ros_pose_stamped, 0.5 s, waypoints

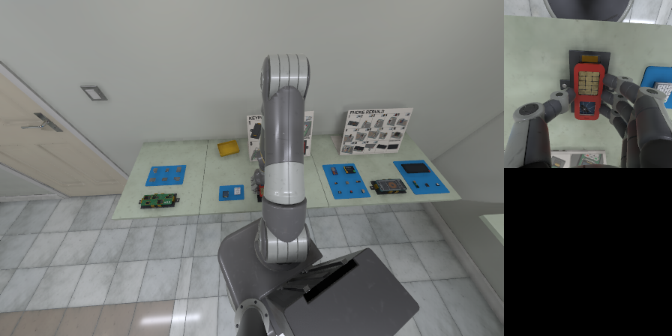R 388 -157 51, 0 0 -100, 42 91 0, 42, tips 0 -33 176, 30 32 178, 0 32 178, -30 32 178. Base. Head -28 55. Camera 4 122 916, 51 -27 -82, -47 -88 0
pose: {position: {x: 0.3880, y: -0.1574, z: 0.0512}, orientation: {x: 0.213, y: 0.977, z: -0.001, w: 0.000}}
gripper: {position: 0.0422}
thumb: {thumb_x: 0.0000, thumb_y: -0.0334, thumb_z: 0.1757}
index: {index_x: 0.0303, index_y: 0.0321, index_z: 0.1779}
middle: {middle_x: 0.0000, middle_y: 0.0321, middle_z: 0.1779}
ring: {ring_x: -0.0303, ring_y: 0.0322, ring_z: 0.1779}
base: {forward: 0.0000, left: 0.0000, turn_left: 0.000}
head: {pan: -0.489, tilt: 0.959}

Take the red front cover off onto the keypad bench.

pose: {position: {x: 0.3872, y: -0.1574, z: 0.0571}, orientation: {x: 0.213, y: 0.977, z: -0.001, w: 0.000}}
gripper: {position: 0.0273}
thumb: {thumb_x: 0.0000, thumb_y: -0.0099, thumb_z: 0.1681}
index: {index_x: 0.0303, index_y: 0.0203, index_z: 0.1751}
middle: {middle_x: 0.0000, middle_y: 0.0203, middle_z: 0.1751}
ring: {ring_x: -0.0303, ring_y: 0.0203, ring_z: 0.1751}
base: {forward: 0.0002, left: 0.0000, turn_left: 0.000}
